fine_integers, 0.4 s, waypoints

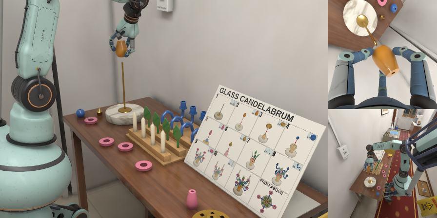R 409 76 318, 3 46 -89, 6 88 46, 50, tips 0 -31 146, 29 18 146, -29 18 146. Base. Camera -538 -1146 669, 65 66 -38, 71 -70 -1
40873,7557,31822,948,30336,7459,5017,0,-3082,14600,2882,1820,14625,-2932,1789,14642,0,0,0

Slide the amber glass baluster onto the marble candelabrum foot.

40861,7577,32385,939,30341,7480,3510,0,-2644,14460,2038,1439,14339,-1921,1394,14372,-19,-10,-2
